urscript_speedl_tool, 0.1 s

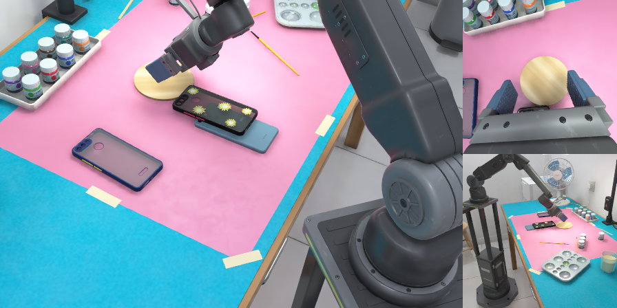R -70 698 880, -61 73 30, 45 0 89, 89. Camera 768, 5 74 67, 100 -7 0

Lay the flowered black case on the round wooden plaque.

speedl(in_tool([-0.133, -0.038, -0.143, 0.00, 0.00, 0.00]), a=5)
rq_move(14)
